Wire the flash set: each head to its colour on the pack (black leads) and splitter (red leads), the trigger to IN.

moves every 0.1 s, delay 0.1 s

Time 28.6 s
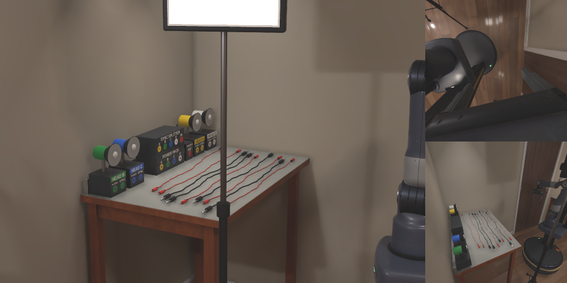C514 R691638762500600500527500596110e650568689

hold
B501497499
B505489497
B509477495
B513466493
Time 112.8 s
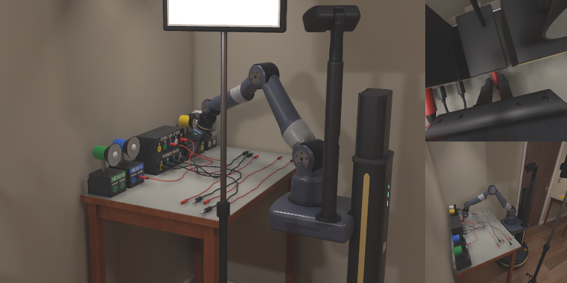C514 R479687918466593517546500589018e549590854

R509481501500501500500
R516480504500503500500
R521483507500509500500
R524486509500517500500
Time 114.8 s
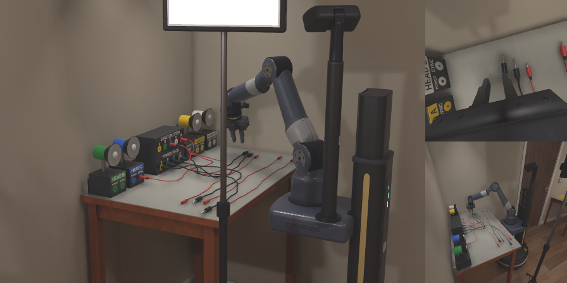C514 R531678937517593533589500454029e562584855

R508514502
R503505501
hold
hold
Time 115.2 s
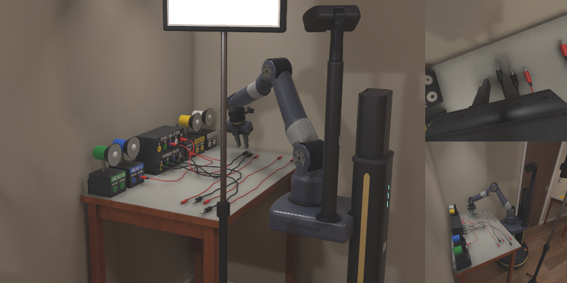C514 R535684939519593533586500449029e562586857

R504505499499501500494
R507511498499502499500
R506515498
R503516499500501500500
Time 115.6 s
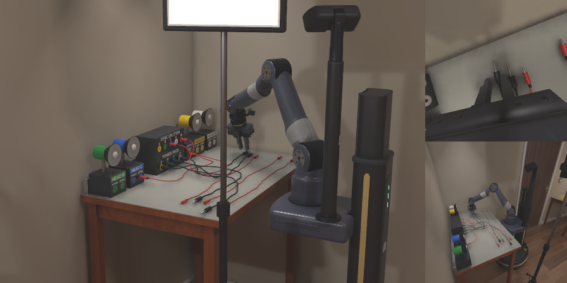C514 R537687939520593531585499447023e562586858

R502513500
R501509499
R500505499
R500502499500500500478
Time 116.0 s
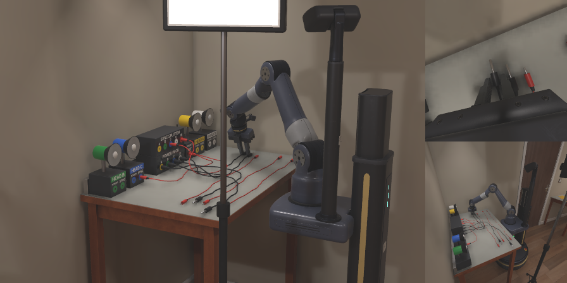C514 R537692938520593531585499447023e561588860

hold
hold
hold
R501499499
R501492499
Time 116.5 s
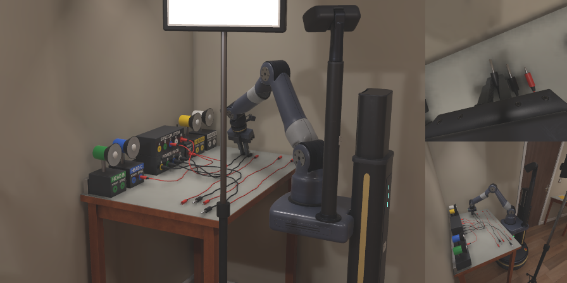C514 R537692939520593532585499447014e561588861

R500484499500498500500
R497479499500493500500
R495477499500487500500
R492477497500480500500
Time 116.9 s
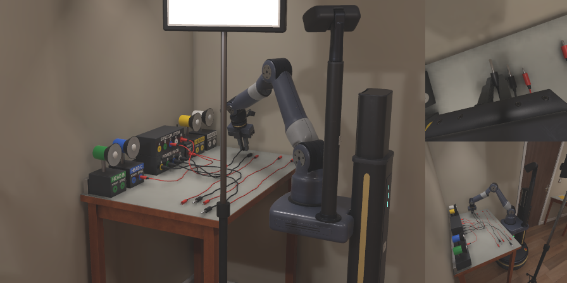C514 R536686938518593533588499453014e562586858

R489479496500475500500
R485481494500473501500
R483484493500473501500
R481488491500472500500
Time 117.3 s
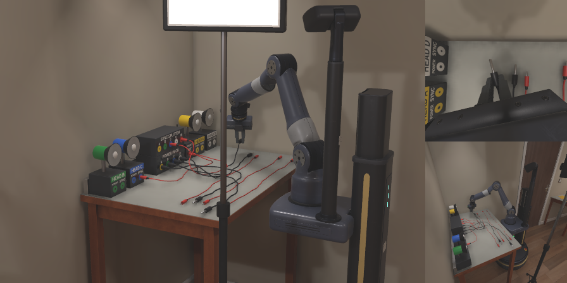C514 R531677936504593537599500489014e566581852

R478491490500472500500
R477495490500472500500
R477498489500472500500
R477500489500472500500
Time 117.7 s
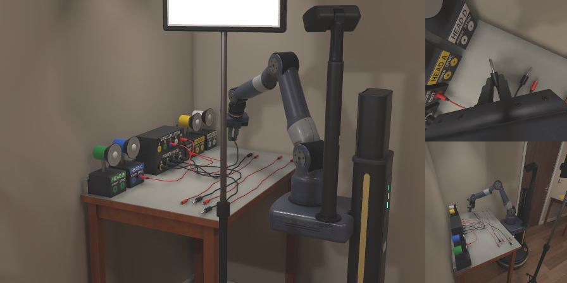C514 R521674932489593535595500531015e567579848

R477501489500472500500
R477503489499472500500
R478504489500472500500
R479507491500473501500
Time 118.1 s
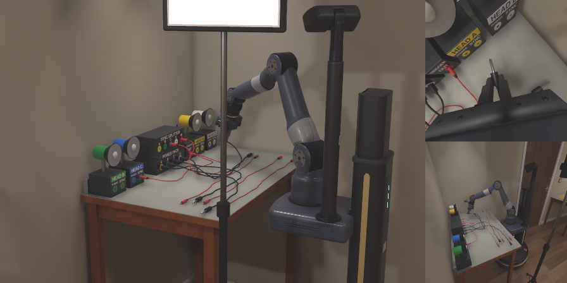C514 R511675928476593527574500567015e566579849

R480511492500475501500
R484515496500481500500
R488518500500488500500
R489518503500494500500
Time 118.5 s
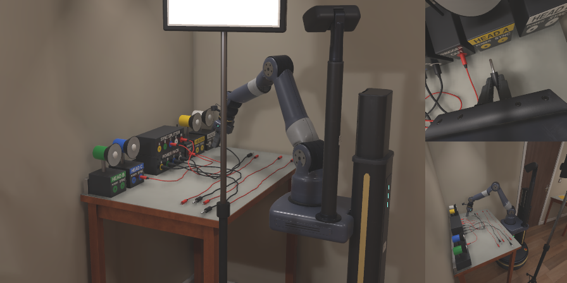C514 R503681925468593518548500588015e563583853

R488517505
R487511507
R488506506
R493502503
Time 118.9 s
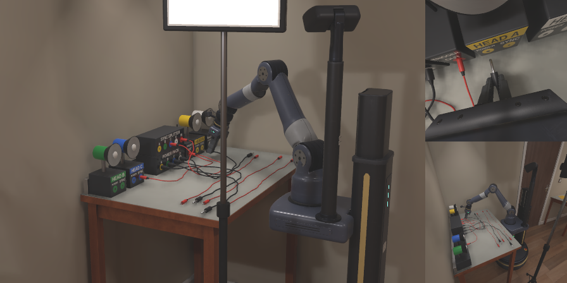C514 R497687928467593516545500589015e558588858

hold
hold
hold
hold
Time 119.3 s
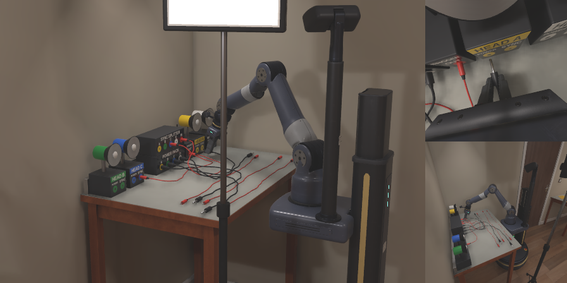C514 R496688928467593517545500589015e557589859

hold
hold
R498499502
R495498503
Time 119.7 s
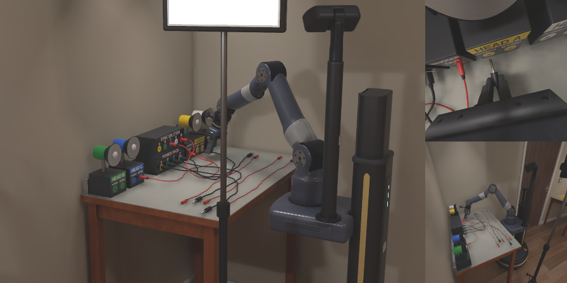C514 R496688928467593517545500589015e557589859

R494499503
R494499504
R493500504
R491499505
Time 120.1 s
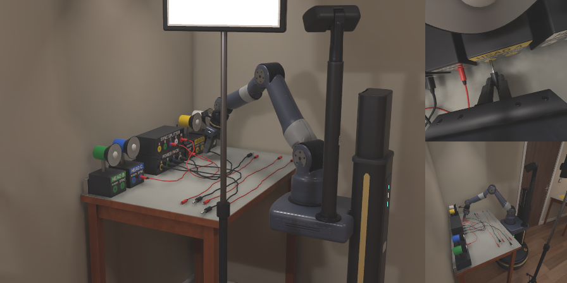C514 R493688930467593516545500589015e555591860

R490499505
R490499506
R489499506
R488500507
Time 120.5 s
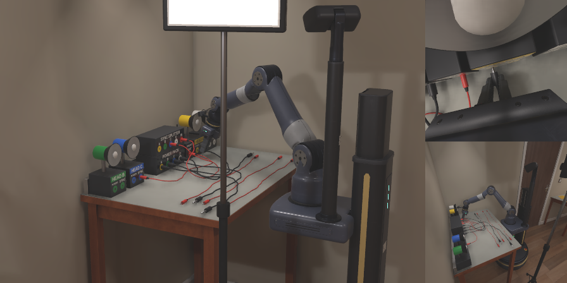C514 R490687932468593516545501589015e553593862

R484500509
R482499510
R487499508
R491499506
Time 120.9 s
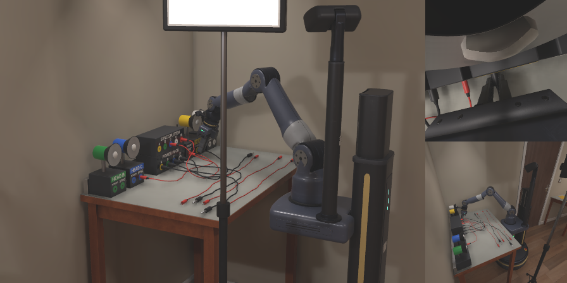C514 R487688933469594515546501589015e551596863

R496499503
R501499501
R502499500
hold
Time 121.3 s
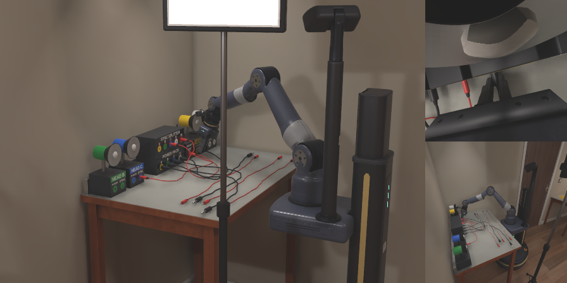C514 R487688933468593516546500589015e551595863

hold
R501499500501500501510
R501499500501500501507
hold
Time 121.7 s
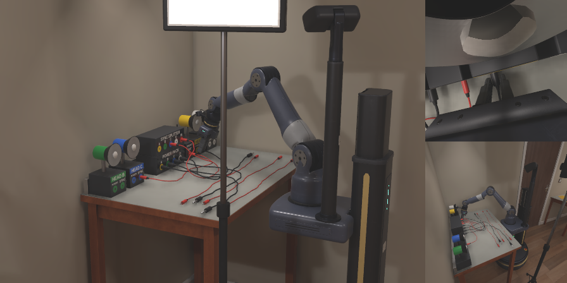C514 R487688933468593516546500589020e551595862

hold
R501498499500499501507
R502491499
R505483498500501500500
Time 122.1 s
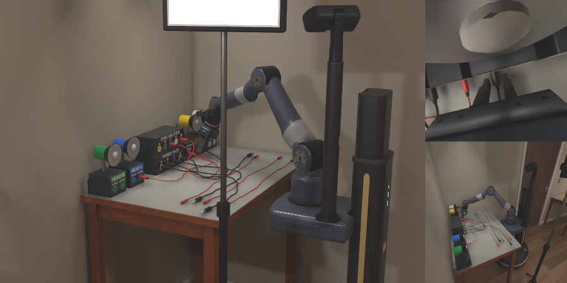C514 R488687933467593516545500589028e552594862

R510480497500502500500
R515481497500504500500
R520484499500511500500
R523487499500519500500
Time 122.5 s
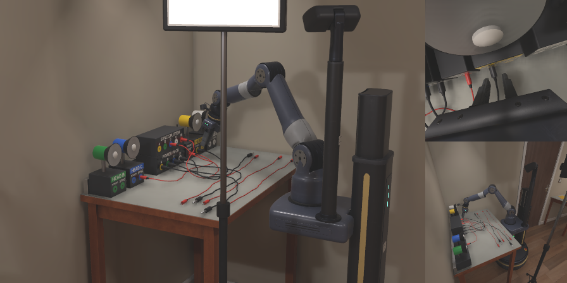C514 R492679932468593518550500587029e556590859

R525490499500524500500
R527493499500526500500
R527495500500527500500
R527496500500527500500
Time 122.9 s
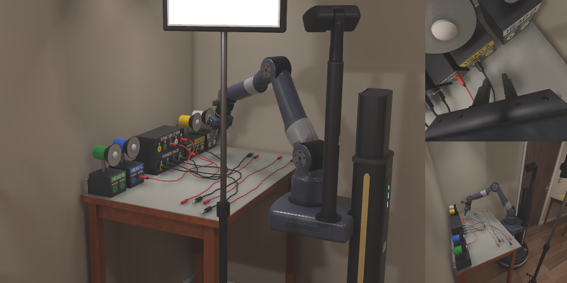C514 R504675932477593529578500563029e561584853

R528498499500527500500
R528499499500528500500
R528499499500528500500
R528500499500528500500
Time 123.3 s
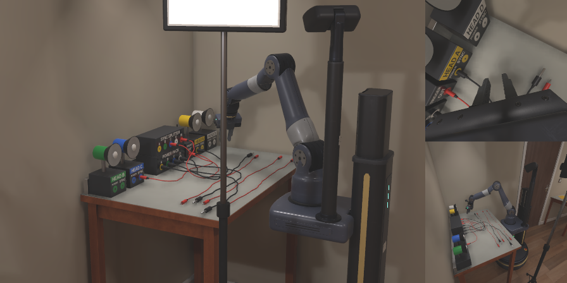C514 R516675932490593536597500525029e564581849

R528501498500527500500
R528503498500528500500
R528504498500528500500
R527506498500527500500
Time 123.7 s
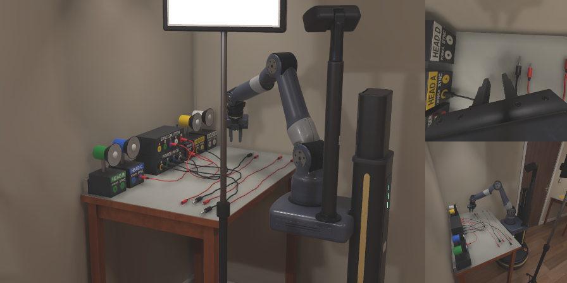C514 R528675931506593537599500484029e565579848

R525509498500523500500
R522512498500516500500
R516516498500509500500
R509516499500504500500
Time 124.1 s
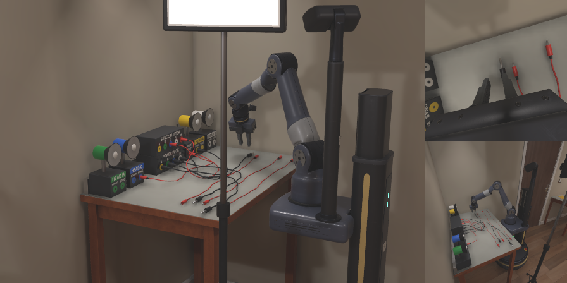C514 R538680930517593534589500455029e566580850

R504510500
R502503499
hold
hold
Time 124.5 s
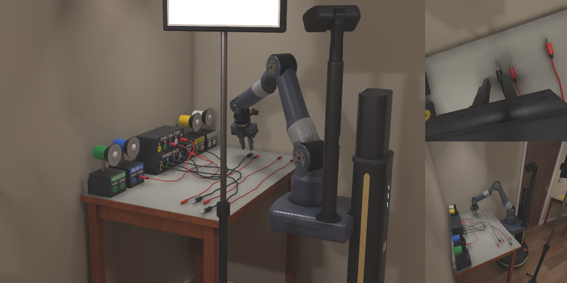C514 R540684930517593533588500453029e566581851

R504504500499501500495
R507510500
R506515499500501500500
R503515499500501500500
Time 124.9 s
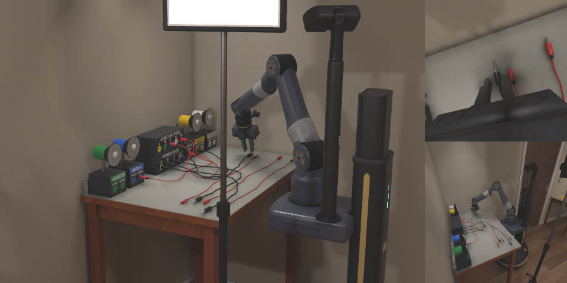C514 R541687930518593532588500452024e566581852

R501512499500501500500
R501509499
R500505499
R500502500500500500477
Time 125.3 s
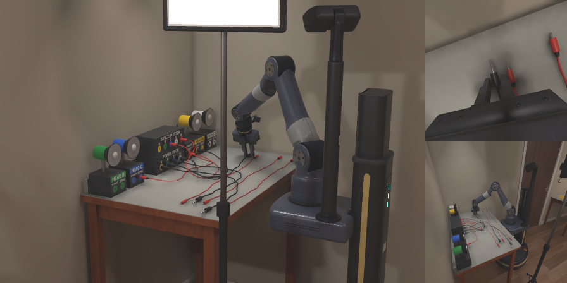C514 R542692930518593532587500451024e564583855

hold
hold
hold
R500498500
R500492500
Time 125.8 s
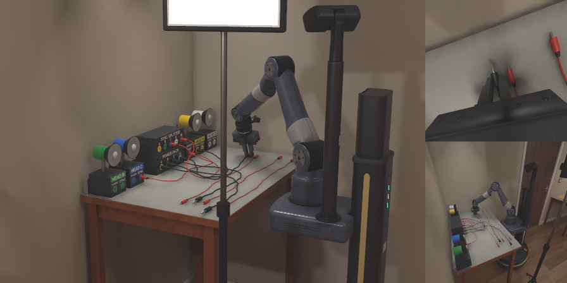C514 R542692930518593532587500451015e564583855

R500484501500498500500
R498480502500493500500
R497478503500487500500
R495478505500481500500
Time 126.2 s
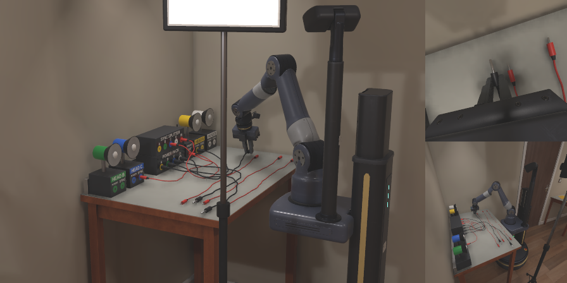C514 R541687931517593533590500455015e566581852

R492479507500476500500
R490481509500473500500
R488483512500473500500
R486488513500473500500
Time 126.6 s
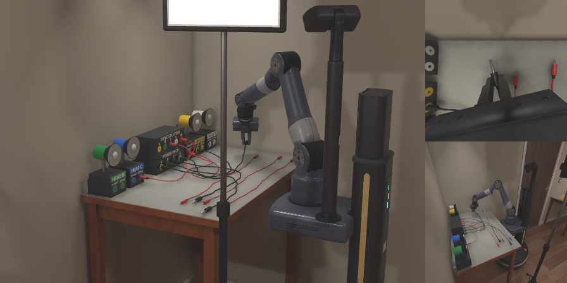C514 R538678934505593537599500488015e570578849

R484492514501473500500
R483495515501473501500
R483497516500472501500
R483500516500472500500
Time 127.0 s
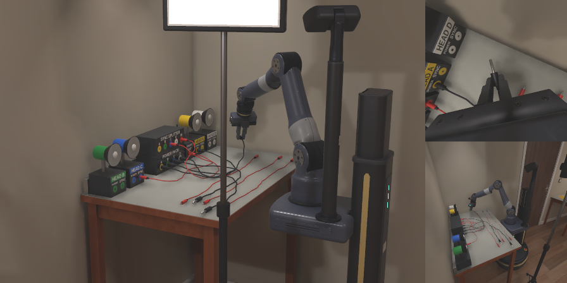C514 R531674940489593536596500529015e570580852

R483501515500473500500
R483503514500473500500
R484505513501473500500
R484508512501473500500
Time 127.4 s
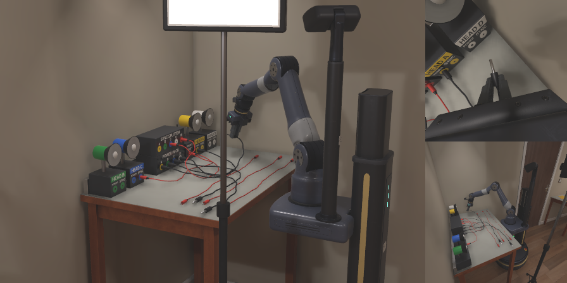C514 R523675947476593528576501565015e569585860

R486511510500476500500
R488515507500483500500
R490518505500489500500
R490518504
